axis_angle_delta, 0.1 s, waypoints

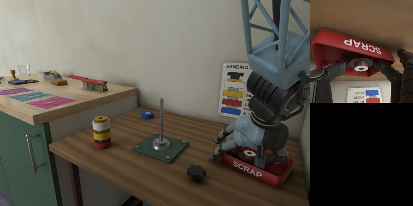R 879 -255 31, 46 23 -86, -34 94 7, 56, tips 0 -42 176, 30 95 176, 0 37 178, -30 95 176. Base. Camera 343 -402 335, 67 68 -28, 71 -70 0

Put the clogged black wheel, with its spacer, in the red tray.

position: 0.0 0.0 1.1; rotation: 0.70 0.42 0.58 0.4; gripper: 6.2; thumb: 0.0 -0.4 0.0; index: 0.0 0.5 -0.2; middle: 0.0 0.5 0.0; ring: 0.0 0.5 -0.2
base: 0.0 0.0 0.0
